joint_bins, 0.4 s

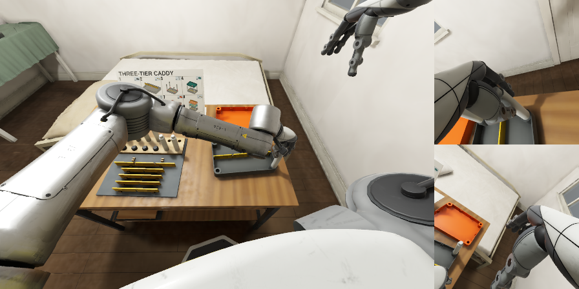R joints 57 123 -39 115 -79 69 -142, 443 -461 444, 0 0 -100, 95 -30 0, 104, tips 9 -10 133, 25 112 135, 6 113 135, -11 113 131. L joints 90 -1 -91 96 54 -43 52, 384 -361 131, -4 -3 -100, -18 98 -3, 18, tips 16 -36 135, 28 -71 137, 6 -70 134, -11 -44 71. Torso joints 695. Base. Head -17 52. Camera 126 -26 627, 59 -18 -79, -30 -95 0

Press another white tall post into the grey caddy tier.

128 128 128 128 128 128 128 255 128 128 128 128 128 128 128 128 128 128 128 128 151 138 142 140 151 123 127 80 126 137 128 127 123 127 128 121 129 128 128 128 128 128 128 128 128 128
